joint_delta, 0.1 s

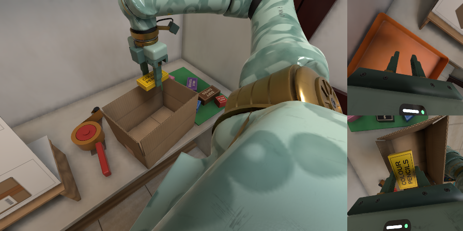R joints 135 75 -121 121 136 -112 1, 384 -367 246, 0 -2 -100, -98 20 0, 49. L joints -22 67 39 127 100 -101 -128, 389 459 183, 43 0 -90, 0 -100 0, 32. Torso joints 334. Base. Head -57 50. Camera 109 -65 545, 34 -54 -77, -84 -54 0

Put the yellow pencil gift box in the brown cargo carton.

R473436509576476576581494 L500500501500501500500500 B500500500 E500500
